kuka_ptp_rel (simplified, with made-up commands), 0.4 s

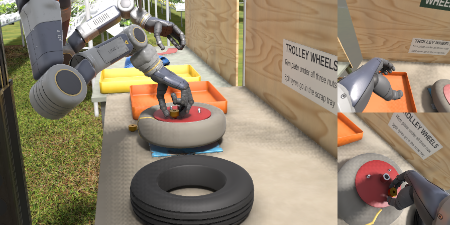R joints 64 37 -108 115 7 -76 52, 416 -114 110, 0 0 -100, 100 7 0, 25, tips 15 25 124, 24 64 126, 6 65 125, -10 40 66, -21 39 59. L joints 95 30 -68 109 65 -71 18, 463 295 240, 23 -64 -73, -96 -27 -6, 63, tips 15 -8 124, 21 -86 125, 4 -86 125, -12 -87 122, -28 -89 109. Torso joints 716. Base. Camera 285 -1257 457, 9 95 -29, 99 -11 -3

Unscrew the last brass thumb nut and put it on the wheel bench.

R: PTP_REL {A1 1.38, A2 3.94, A3 -1.18, A4 0.22, A5 5.22, A6 4.76, A7 -4.22}
R: GRIP(4.0)
R: SET_thumb({thumb_x 2.7, thumb_y 24.7, thumb_z -9.7})
R: SET_index({index_x -2.7, index_y -14.3, index_z -4.5})
R: SET_middle({middle_x -1.0, middle_y -12.8, middle_z -5.5})
R: SET_ring({ring_x 0.0, ring_y 0.0, ring_z -4.3})
R: SET_little({little_x 0.9, little_y 0.7, little_z -4.1})
L: PTP_REL {A1 -0.04, A2 0.02, A3 0.00, A4 0.06, A5 -0.05, A6 0.00, A7 0.09}
L: GRIP(63.8)
